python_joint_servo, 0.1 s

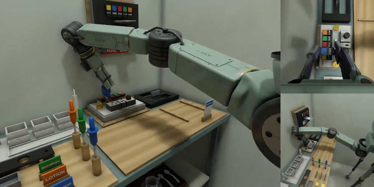R joints 8 106 -99 45 -99 108 113, 898 56 138, 7 -48 -88, -99 -14 0, 44. Torso joints 613. Base. Camera 174 327 343, 80 -50 -32, -54 -84 -1
arm.servo_j([0.136, 1.857, -1.723, 0.779, -1.726, 1.891, 1.964])
arm.gripper.move(0.044)
torso.move(0.613)
base.move(0.000, 0.000, 0.000)

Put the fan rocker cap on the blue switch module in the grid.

arm.servo_j([0.119, 1.847, -1.731, 0.748, -1.730, 1.897, 1.957])
arm.gripper.move(0.034)
